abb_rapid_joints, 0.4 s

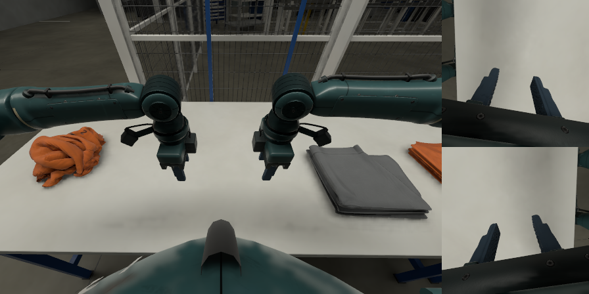R joints 97 39 -95 120 89 -85 -9, 391 -115 986, 10 1 -100, -100 1 -10, 51. L joints 91 36 -89 118 86 -90 -8, 391 100 982, 9 0 -100, 100 -1 9, 50. Torso joints 406. Base. Head 0 45. Camera 111 0 1336, 71 0 -71, 0 -100 0
T_ROB_R: MoveAbsJ [96.6,39.1,-94.8,119.9,88.7,-85.4,-8.7], vmax, fine, tool0;
T_ROB_R: g_MoveTo 51.1;
T_ROB_L: MoveAbsJ [90.9,35.8,-89.4,118.0,86.3,-90.2,-8.3], vmax, fine, tool0;
T_ROB_L: g_MoveTo 50.1;
Set_torso [405.6];
Set_base [0.0,0.0,0.0];
Set_head [0.1,44.9];

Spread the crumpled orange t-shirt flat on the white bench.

Set_base [5.5,72.6,-0.1];
